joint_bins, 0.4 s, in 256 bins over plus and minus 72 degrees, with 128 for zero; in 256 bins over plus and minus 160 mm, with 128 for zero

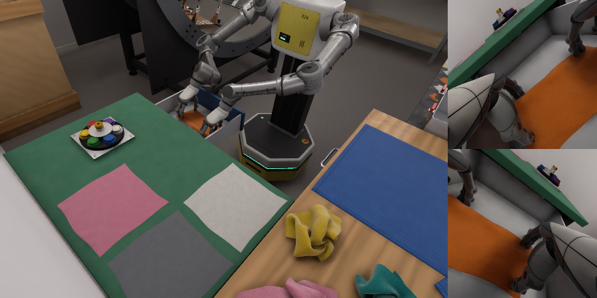R joints 34 41 -49 102 18 -75 66, 671 -230 702, 0 0 -100, 99 -15 0, 74, tips 11 5 133, 26 94 135, 7 96 135, -11 44 71. L joints 76 24 -85 69 -132 52 -113, 701 -36 702, 0 0 -100, -98 18 0, 77, tips 11 -3 133, 25 -96 135, 7 -96 135, -11 -44 71. Torso joints 627. Base. Camera 1431 614 1593, -55 -43 -71, -66 75 6

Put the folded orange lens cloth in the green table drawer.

128 128 128 128 128 128 128 163 128 136 128 128 125 128 128 125 128 128 128 127 128 128 128 128 128 128 128 188 128 126 129 128 128 128 128 128 128 128 128 128 128 128 128 128
